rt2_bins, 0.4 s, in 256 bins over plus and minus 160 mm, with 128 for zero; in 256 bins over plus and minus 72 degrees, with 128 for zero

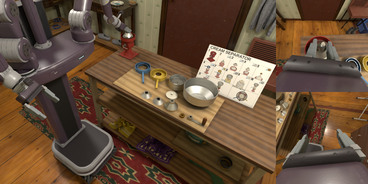R 268 -252 310, 64 24 -73, 35 -94 0, 94. L -7 697 233, 21 74 -63, 96 -28 0, 34. Base. Camera 901 -514 933, -41 61 -68, 83 56 1

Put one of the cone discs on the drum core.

0 128 128 128 128 128 128 0 129 127 124 128 128 128 168 128 128 128
